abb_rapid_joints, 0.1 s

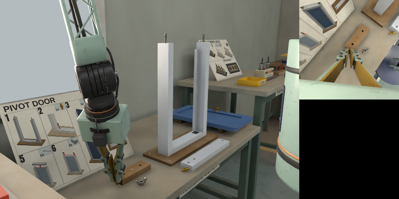R joints -38 68 123 69 -21 31, 539 258 45, 17 -29 -94, -86 -51 0, 6. Torso joints 221. Base. Camera -31 740 455, 64 -73 -23, -75 -66 -1
MoveAbsJ [-38.5,67.7,123.0,69.1,-21.2,30.7], vmax, fine, tool0;
g_MoveTo 6.3;
Set_torso [221.4];
Set_base [0.0,0.0,0.0];

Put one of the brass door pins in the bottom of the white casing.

MoveAbsJ [-37.8,64.7,125.2,68.5,-20.9,28.4], vmax, fine, tool0;
g_MoveTo 0.4;
